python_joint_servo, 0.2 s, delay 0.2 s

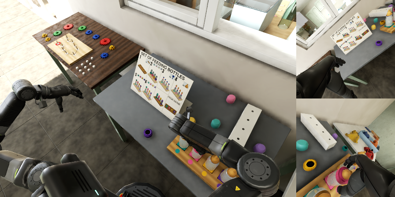R joints 111 31 -117 108 86 -104 158, 434 -219 145, 0 -1 -100, 7 -100 1, 64, tips 14 6 124, 24 86 126, 7 86 125, -10 41 58, -22 41 52. L joints 100 103 -71 119 103 -77 -2, 330 433 292, 0 -1 -100, -94 34 0, 96, tips 15 12 123, 21 -106 124, 4 -106 125, -13 -107 122, -28 -104 102. Torso joints 279. Base. Camera 97 -199 974, 49 33 -81, 45 -89 -10
right.servo_j([1.934, 0.548, -2.039, 1.888, 1.502, -1.814, 2.758])
right.gripper.move(0.064)
right.move_thumb(0.014, 0.006, 0.124)
right.move_index(0.024, 0.086, 0.126)
right.move_middle(0.007, 0.086, 0.125)
right.move_ring(-0.010, 0.041, 0.058)
right.move_little(-0.022, 0.041, 0.052)
left.servo_j([1.754, 1.802, -1.242, 2.069, 1.802, -1.336, -0.036])
left.gripper.move(0.096)
left.move_thumb(0.015, 0.012, 0.123)
left.move_index(0.021, -0.106, 0.124)
left.move_middle(0.004, -0.106, 0.125)
left.move_ring(-0.013, -0.107, 0.122)
left.move_little(-0.028, -0.104, 0.102)
torso.move(0.279)
base.move(0.000, 0.000, 0.000)

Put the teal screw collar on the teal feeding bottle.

right.servo_j([2.153, 0.732, -2.074, 2.045, 1.403, -1.749, 2.347])
right.gripper.move(0.072)
right.move_thumb(0.014, 0.003, 0.124)
right.move_index(0.024, 0.090, 0.125)
right.move_middle(0.006, 0.090, 0.125)
right.move_ring(-0.010, 0.040, 0.063)
right.move_little(-0.021, 0.039, 0.058)
left.servo_j([1.757, 1.799, -1.235, 2.070, 1.803, -1.343, -0.031])
torso.move(0.278)
